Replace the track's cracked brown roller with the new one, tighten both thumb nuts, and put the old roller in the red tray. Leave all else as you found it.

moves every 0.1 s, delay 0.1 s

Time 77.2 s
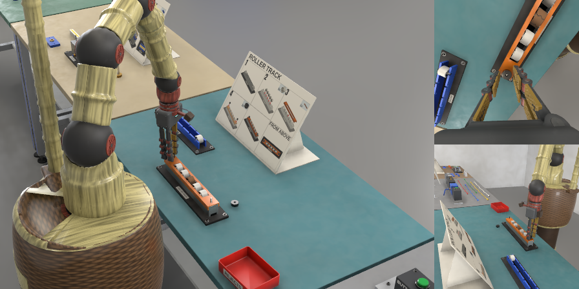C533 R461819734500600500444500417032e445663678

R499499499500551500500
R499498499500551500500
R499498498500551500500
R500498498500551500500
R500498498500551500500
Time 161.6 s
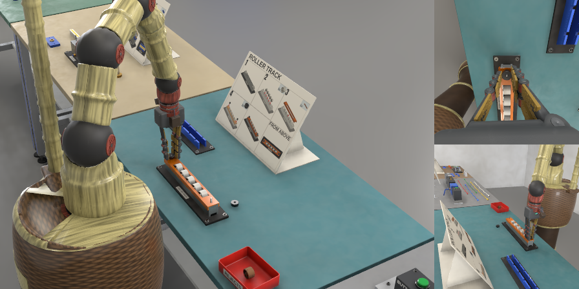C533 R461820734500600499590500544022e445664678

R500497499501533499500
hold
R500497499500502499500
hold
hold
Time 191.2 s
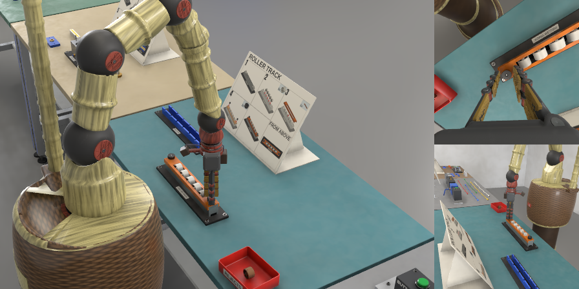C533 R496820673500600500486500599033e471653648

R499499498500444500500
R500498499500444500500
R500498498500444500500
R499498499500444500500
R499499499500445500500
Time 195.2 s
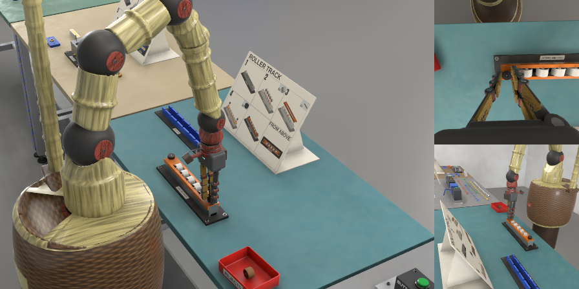C533 R496820673499600500457500590022e471653648

R500498499500556499500
R501498499500556499500
R501498499500556500500
R501498499500556499500
R501498499500556499500
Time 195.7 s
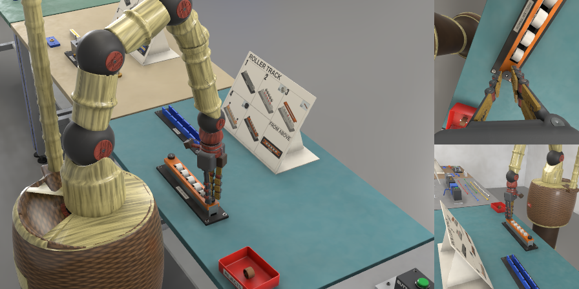C533 R496820673499600500556500583022e471653648

R501498499500556499500
R501498499500556499500
R501498499500556499500
R500498499500556499500
R500498499500552499500
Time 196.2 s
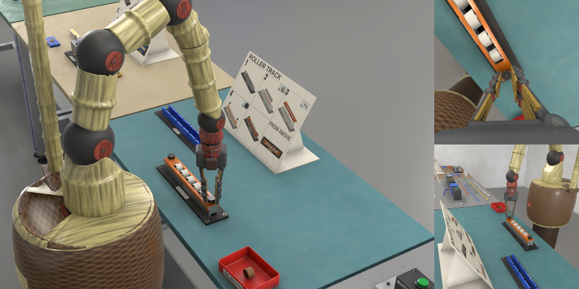C533 R496820673499600500600501493022e471653648

R500498499500533499500
hold
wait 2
R500498498500500499510
hold
R500498498500499500500
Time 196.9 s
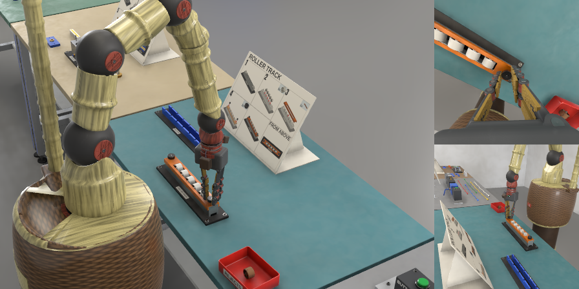C533 R496820673500600500589500455022e471653647

R500498498500497500500
R500498499500490499500
R499498499500480499500
R499498498500465500500
R499498498500452500500
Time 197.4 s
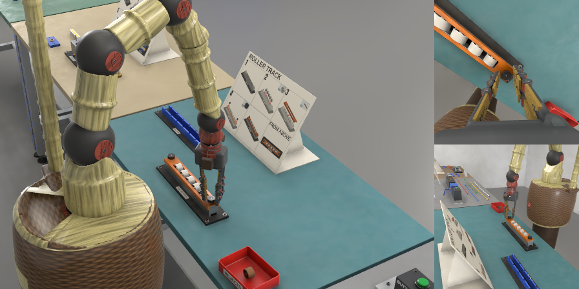C533 R496820673500600500597500476033e470653647

R500499499500446500500
R499499499500444500500
R500498499500444500500
R499498498500444500500
R500498498500444500500
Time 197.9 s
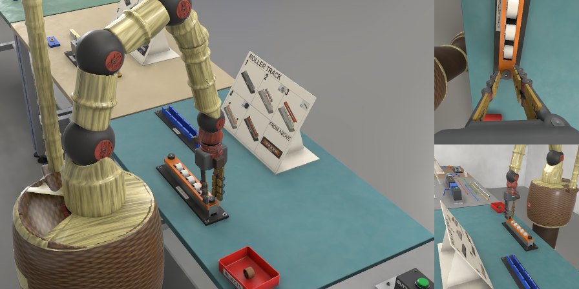C533 R496820673500600500572500569033e470653647

R499499499500444500500
R500499499500444500500
R500499499500444500500
R500498499500445501500
R499498498500445500500
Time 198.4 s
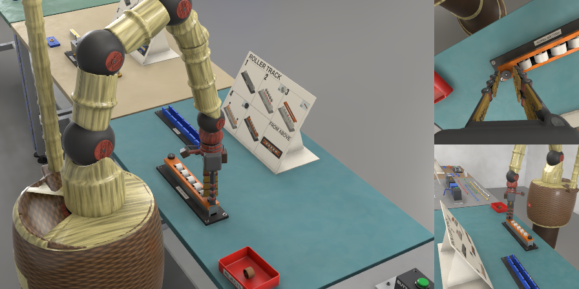C533 R496820673500600500476500597032e470653648

R499498498500444500500
R499499498500444500500
R500499499500444500500
R500499499500444500500
R499498499500444500500
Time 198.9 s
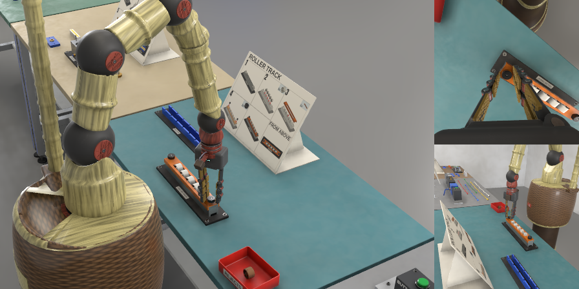C533 R496820673500600500404500529032e471653648

R499498499500444500500
R499498499500444500500
R500499499500444500500
R500499498500444500500
R500498498500444500500
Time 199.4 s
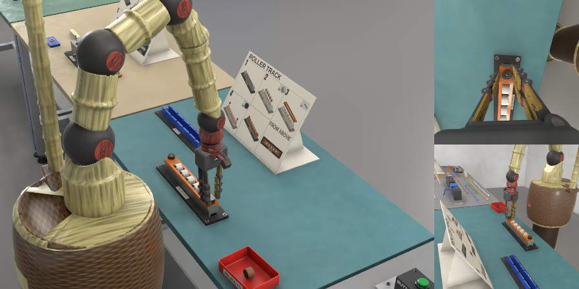C533 R496820673500600500426500432032e471653648

R499498499500444500500
R499498499500444500500
R499499499500445500500
R500498499501449501500
R499498499500467501500
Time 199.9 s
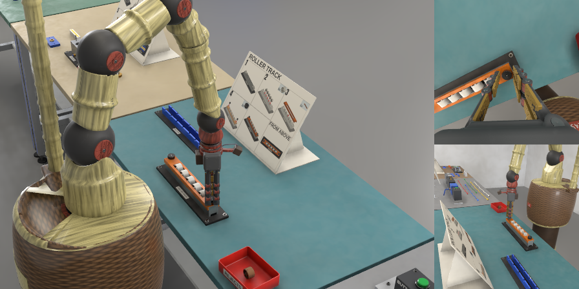C533 R496820673500600500520500402032e471653648

R500498498500488500500
R499499498
hold
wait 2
R500498499500500500482
hold
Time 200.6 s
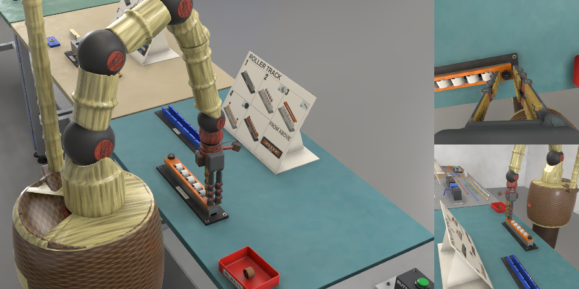C533 R496820673500600500538500408033e471653648

R499499499500501500500
R499499499500503500500
R499498499501510500500
R500498499501519500500
R500498498500535500500
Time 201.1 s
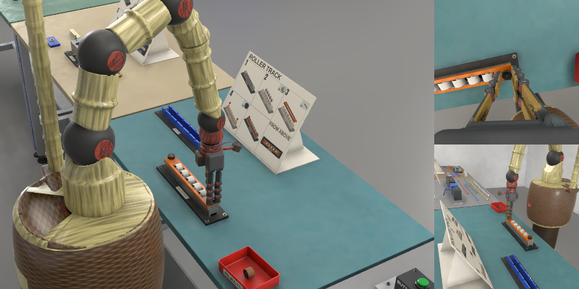C533 R496820673500600500532500405024e471653648

R500498498500548500500
R499498499500554500500
R499498499500556500500
R499498499500556500500
R499498499500556500500
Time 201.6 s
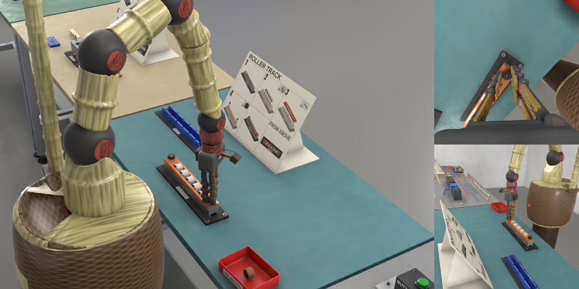C533 R496820673500600500450500413023e471653648

R499498499500555500500
R499498499500555500500
R499498499500556500500
R500498500500556500500
R500498500500556500500
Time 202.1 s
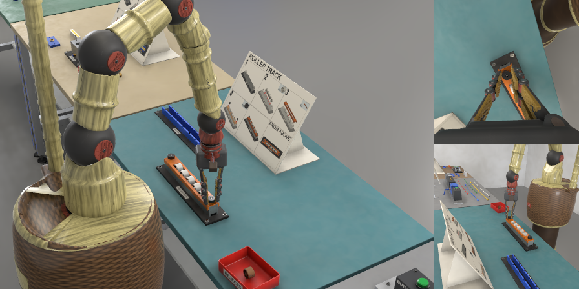C533 R496820673500600500400500498023e471653648

R500498500500556500500
R500498500500556500500
R500498500500556499500
R500498500500556499500
R500498500500556499500
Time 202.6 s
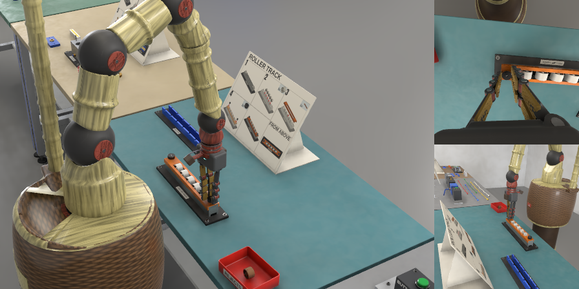C533 R496820673500600500447500585023e471653649

R501498500500556500500
R501498500500555499500
R501498499500555499500
R501497499500556499500
R501497499501556499500
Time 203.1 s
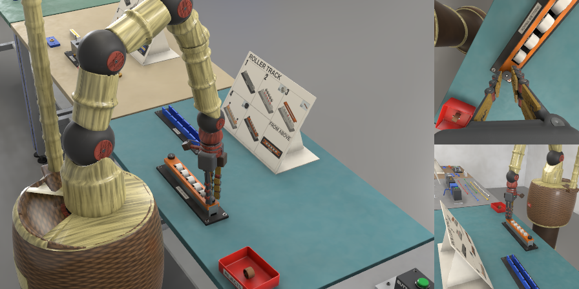C533 R496820673500600499546501589023e471653648

R501497499500556499500
R501497499500556499500
R501497499500556499500
R501497499500556499500
R501497499500552499500
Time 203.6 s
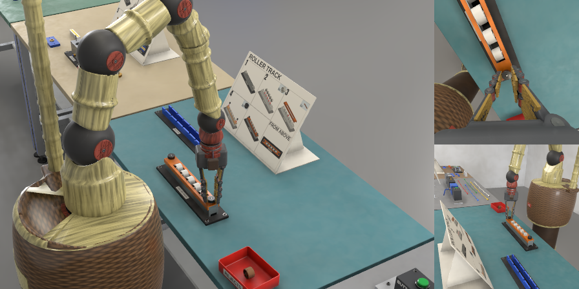C533 R496820673499600500600501506023e471653648

R500497498500533499500
R500497498500512499500
hold
hold
R500497498500499500510
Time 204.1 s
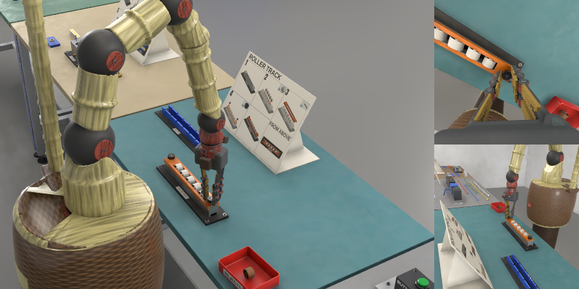C533 R496820673500600500590500457023e471653648

hold
hold
R500497498500496499500
R500497498500489499500
R500498499500480500500
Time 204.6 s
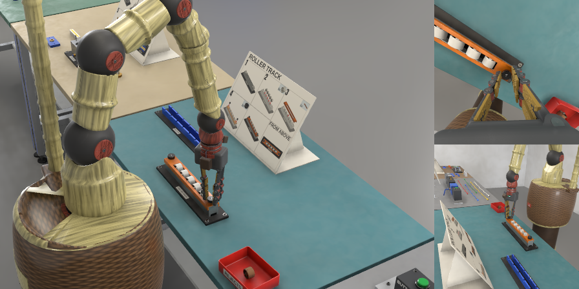C533 R496820673500600500592500460029e471653648

R500499499500466500500
R500499499500454500500
R499499499500449500500
R499498499500448500500
R499498499500448500500
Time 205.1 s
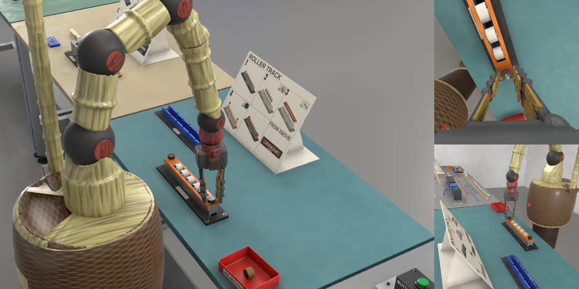C533 R496820673500600500595500533033e471653648

R500498499500448500500
R500499498500447500500
R500499498500447500500
R499499498500448500500
R499498499500448500500
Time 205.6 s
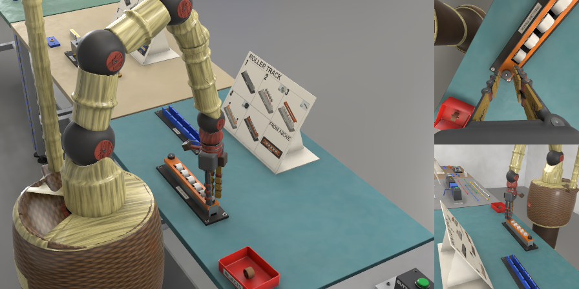C533 R496820673500600500526500597033e471653648

R499498499500448500500
R500498499500447500500
R500499499500447500500
R500499499500448500500
R499498499500448500500
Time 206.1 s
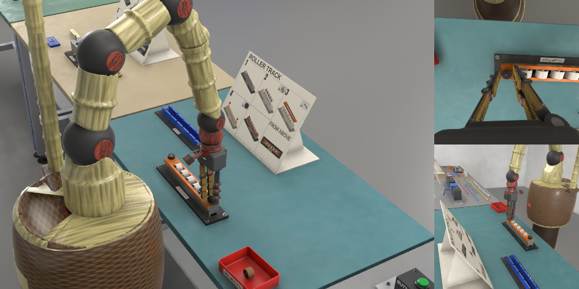C533 R496820673500600500435500576033e471653648

R499498499500448500500
R499498498500447500500
R500499498500447500500
R500498499500448500500
R499498499500448500500
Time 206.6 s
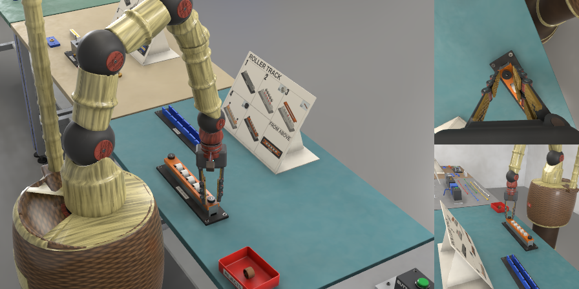C533 R496820673500600500401500488033e471653648

R499498499500447500500
R499499498500447500500
R500499499500448500500
R500498499500448500500
R500498499500448500500
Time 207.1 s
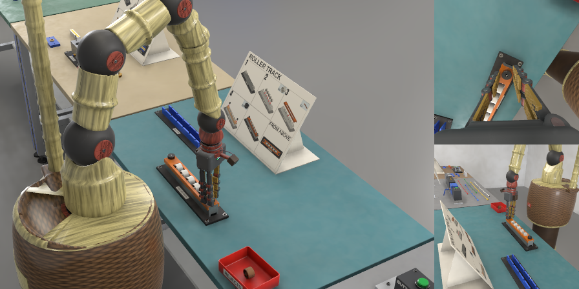C533 R496820673500600500454500411033e471653648

R499498498500451500500
R499499498500469500500
hold
hold
R499498499501500500500
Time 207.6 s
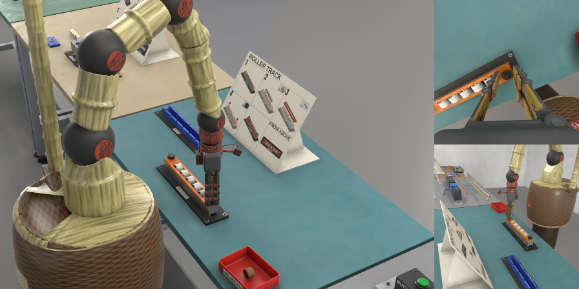C533 R496820673500600499509499400033e471653648

hold
hold
R500499499500501500482
hold
R500498499500501500500
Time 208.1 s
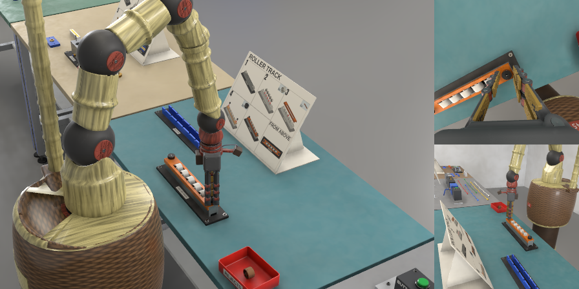C533 R496820673500600500508500400033e471653648

R499498499500503500500
R499498498500510500500
R499498499500519500500
R499498499500533500500
R499498499500545500500
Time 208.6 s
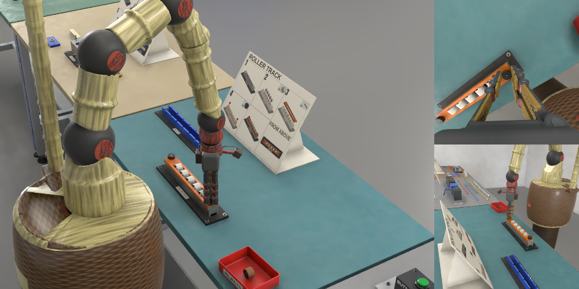C533 R496820673500600500487500401023e471653648

R499498499500551500500
R499498499500553500500
R499498499500553500500
R499498499500552500500
R499498499500552500500
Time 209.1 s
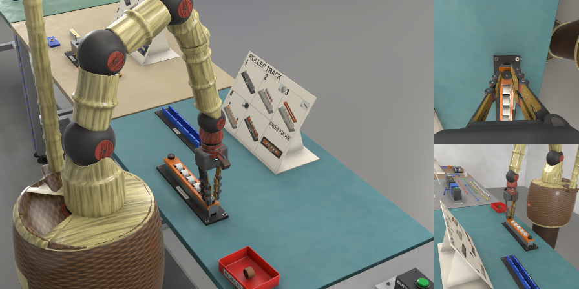C533 R496820673500600500412500453023e471653648

R499498499500553500500
R500498500500553500500
R500498500500553499500
R500498500500552499500
R500498500501552499500
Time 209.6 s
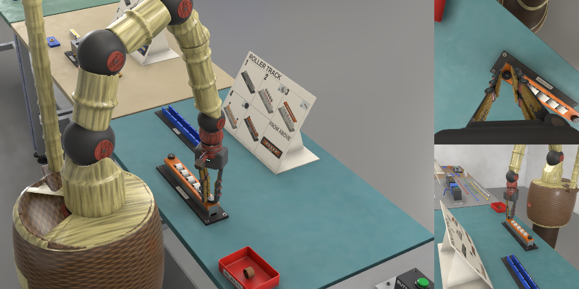C533 R496820673500600499412500547023e471653648

R500498500501553499500
R500498500501553500500
R500498500500552500500
R500498500500552500500
R500498500500553499500
